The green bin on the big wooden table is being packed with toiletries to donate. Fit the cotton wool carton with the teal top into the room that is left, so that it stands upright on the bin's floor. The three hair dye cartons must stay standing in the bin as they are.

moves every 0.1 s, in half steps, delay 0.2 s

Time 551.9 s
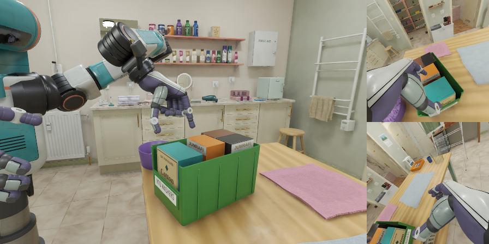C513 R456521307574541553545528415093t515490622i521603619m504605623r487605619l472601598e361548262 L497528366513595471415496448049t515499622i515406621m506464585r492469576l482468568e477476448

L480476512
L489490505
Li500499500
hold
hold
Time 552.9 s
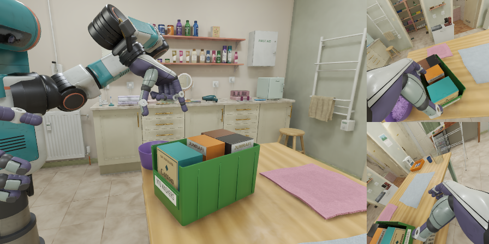C513 R456521307574541553545528415093t515490622i521603619m504605623r487605619l472601598e361548262 L493522368513595471415496448058t515506622i515401620m506464586r491469578l482468570e474474450

hold
hold
hold
hold
hold
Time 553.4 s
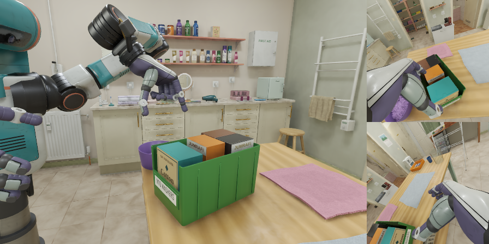C513 R456521307574541553545528415093t515490622i521603619m504605623r487605619l472601598e361548262 L493522368513595471415496448058t515506622i515401620m506464586r491469578l482468570e474474450

done
